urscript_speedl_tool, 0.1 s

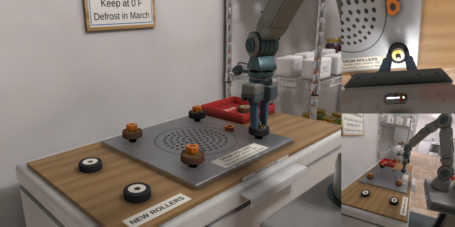R 243 309 954, 0 100 0, 75 0 66, 33. Camera 381, -1 27 96, 100 4 0

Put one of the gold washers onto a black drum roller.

speedl(in_tool([0.000, 0.000, 0.000, 0.00, 0.00, 0.00]), a=5)
rq_move(149)
